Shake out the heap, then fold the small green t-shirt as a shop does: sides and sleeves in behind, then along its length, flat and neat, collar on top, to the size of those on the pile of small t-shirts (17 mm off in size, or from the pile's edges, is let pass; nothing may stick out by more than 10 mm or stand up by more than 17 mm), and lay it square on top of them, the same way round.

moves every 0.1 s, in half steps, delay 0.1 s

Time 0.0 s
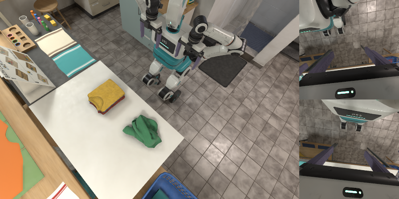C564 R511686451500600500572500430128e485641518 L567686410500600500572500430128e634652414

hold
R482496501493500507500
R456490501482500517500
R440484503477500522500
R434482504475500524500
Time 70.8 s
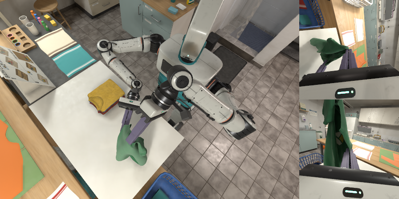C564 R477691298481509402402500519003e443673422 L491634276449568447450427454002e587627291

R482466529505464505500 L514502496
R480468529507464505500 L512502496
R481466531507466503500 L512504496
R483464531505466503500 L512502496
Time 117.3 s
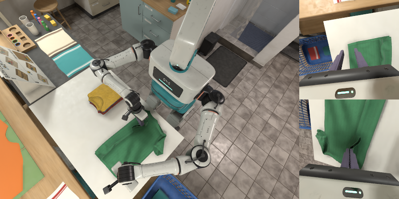C564 R503736321517597483430524568003e437681388 L479729245486599491429497570043e562667267

R529516477524500527500
R527516478524500525500
R524518482522500523500
R520524485518500522500
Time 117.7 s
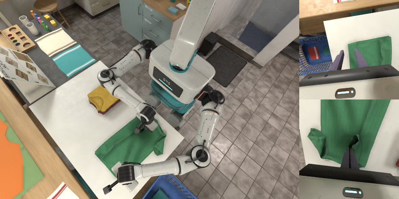C564 R509739316497600503429496570003e453675366 L479729245486599491429497570043e561667267

R518528485517500520500
R516526485517500518500
R511514492510498511500
R504504497
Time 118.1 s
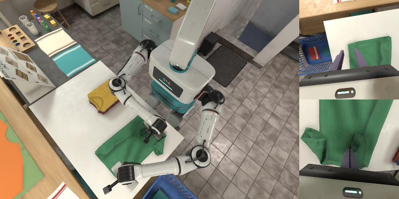C564 R513745313483597517430476568003e468675354 L479729245486599491429497570043e561667267

R500500500498500500500
hold
hold
R503502495502500502500
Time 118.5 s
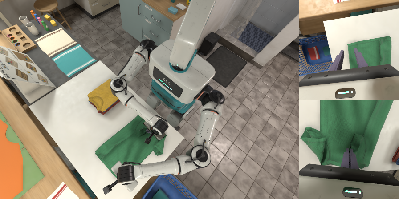C564 R513745313483597516430476568003e470675353 L479729245486599491429496570043e562667267

R507504493
R509506491503500504500
R507506491503500504510
R505504495
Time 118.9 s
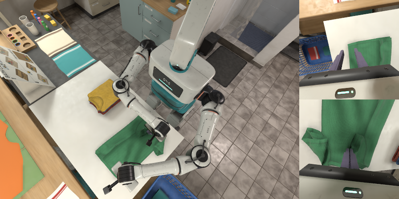C564 R514746312481596518431473567003e473675352 L479729245486599491429497570043e562667267

hold
hold
hold
hold
R500500500500500500513
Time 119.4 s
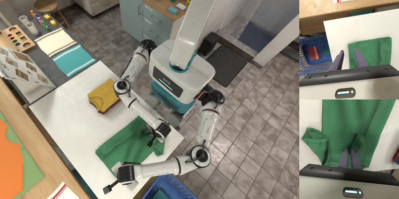C564 R515746311480596519431473567013e474675351 L479729245486599491429496570043e562667267

hold
hold
hold
R502498498
R507484491495500495500
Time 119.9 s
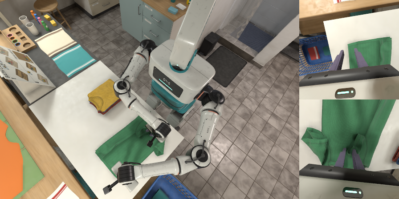C564 R515746311480596519431473567026e474675351 L479729245486599491429496570043e562667267

R512470486490500489500
R512464484488500488500
R513466482486500486500
R514480484483498480500
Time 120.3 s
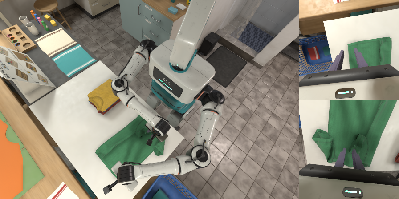C564 R517740308488599511429483569026e472673352 L479729245486599491429496570043e562667267

R510494488480496477500
R509500491480496475500
R508500489480496475503
R508498489480494475500
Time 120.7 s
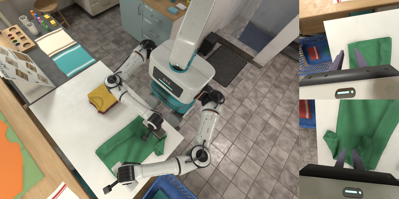C564 R520738305505600496427506568026e463675358 L479729245486599491429496570043e562667267

R510496488480494475500
R510498488480496475500
R509498491480496475500
R509496491478496475500
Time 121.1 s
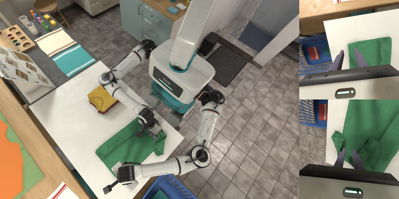C564 R522737303524595481428531562029e453681366 L479729245486599491429496570043e562667267

R511496490478496475500
R510496488480494475500
R509496491480494475503
R509494491480496475500
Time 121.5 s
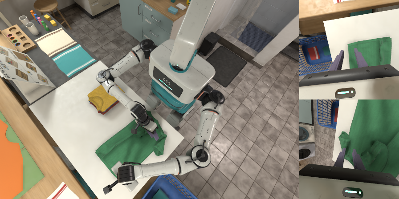C564 R524736301543585468433553552029e446690376 L479729245486599491429496570043e562667267

R507494491480496477500
R505496495488496486500
hold
hold
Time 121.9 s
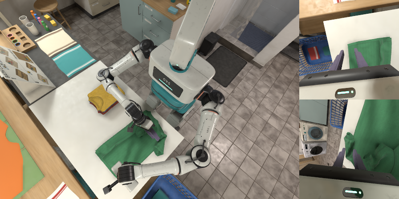C564 R525735299554574460440567543032e444698385 L479729245486599491429496570043e562667267

hold
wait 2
R508510497500500502500 L498520498
R513520494503500504500 L495538497502500500500
R515524492503500504500 L495548497502500498500
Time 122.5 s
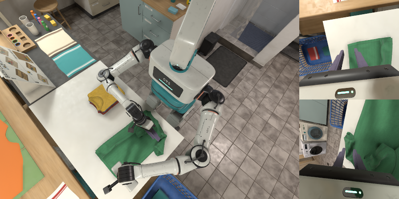C564 R526737299554575461440567544032e444699384 L479732245486599491429496570043e561668267

R515524492503502504497 L495546495
R517524493503502504497 L495546497
R517522493503500504500 L495542497500500500500
R517514491 L497530496
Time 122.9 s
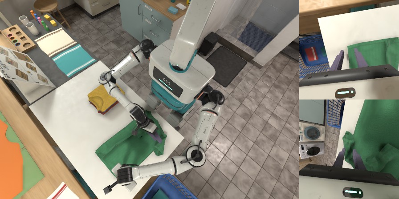C564 R530742297551577462438564546032e447700380 L478742244487599492429497570043e559673268

R516506487 L498518498
R518502487500500500497 L500512500
R518500487 L500512500
R516500487 L500512500
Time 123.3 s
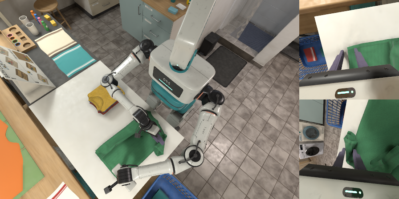C564 R534743295551577463438563546030e450700377 L477746244487599492429497570043e558676269

R514502488 L500512500
R511500492
L500502500
hold
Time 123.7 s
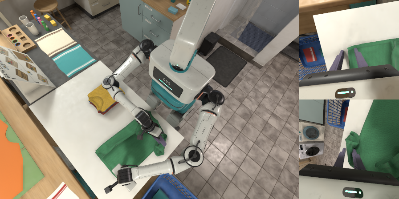C564 R537744292551578463437563546029e453701374 L477748244487599492429497570043e558677269

hold
hold
R500502500505500509500
R500504500513500518500
R502504498516500522500
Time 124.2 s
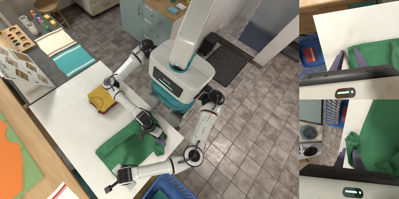C564 R536744292547581465435559548029e453699372 L477748244487599492429497570043e558677269

R502504500516500522500
R502504500515500520500
R502502500515500518495 L500500500502500500494
R500502500508500513500 L498500502
